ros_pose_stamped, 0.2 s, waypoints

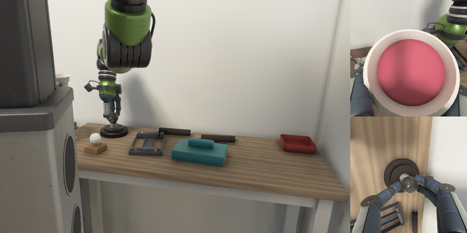R 588 -149 70, 33 -10 -94, 90 -28 35, 25, tips 0 -21 145, 12 21 146, -12 22 146. L 526 28 174, 55 -48 -69, -65 -76 1, 81, tips 0 50 145, 12 -46 147, -12 -50 146. Base. Camera -416 -183 369, 94 -19 -29, -19 -98 2
right_pose: {position: {x: 0.5884, y: -0.1486, z: 0.0705}, orientation: {x: 0.792, y: 0.584, z: 0.108, w: 0.140}}
right_gripper: {position: 0.0254}
right_thumb: {thumb_x: 0.0000, thumb_y: -0.0213, thumb_z: 0.1448}
right_index: {index_x: 0.0115, index_y: 0.0208, index_z: 0.1463}
right_middle: {middle_x: -0.0115, middle_y: 0.0217, middle_z: 0.1463}
left_pose: {position: {x: 0.5263, y: 0.0279, z: 0.1739}, orientation: {x: 0.862, y: -0.319, z: 0.369, w: 0.140}}
left_gripper: {position: 0.0811}
left_thumb: {thumb_x: 0.0000, thumb_y: 0.0502, thumb_z: 0.1453}
left_index: {index_x: 0.0115, index_y: -0.0463, index_z: 0.1469}
left_middle: {middle_x: -0.0115, middle_y: -0.0497, middle_z: 0.1465}
base: {forward: 0.0000, left: 0.0000, turn_left: 0.000}

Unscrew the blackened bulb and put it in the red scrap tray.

right_pose: {position: {x: 0.5879, y: -0.1530, z: 0.0688}, orientation: {x: 0.569, y: 0.804, z: 0.143, w: 0.102}}
right_gripper: {position: 0.0107}
right_thumb: {thumb_x: 0.0000, thumb_y: -0.0085, thumb_z: 0.1406}
right_index: {index_x: 0.0115, index_y: 0.0086, index_z: 0.1427}
right_middle: {middle_x: -0.0115, middle_y: 0.0097, middle_z: 0.1427}
left_pose: {position: {x: 0.5264, y: 0.0277, z: 0.1748}, orientation: {x: 0.862, y: -0.319, z: 0.369, w: 0.140}}
left_gripper: {position: 0.0664}
left_thumb: {thumb_x: 0.0000, thumb_y: 0.0260, thumb_z: 0.1434}
left_index: {index_x: 0.0115, index_y: -0.0293, index_z: 0.1450}
left_middle: {middle_x: -0.0115, middle_y: -0.0289, middle_z: 0.1455}
base: {forward: -0.0001, left: 0.0000, turn_left: 0.000}
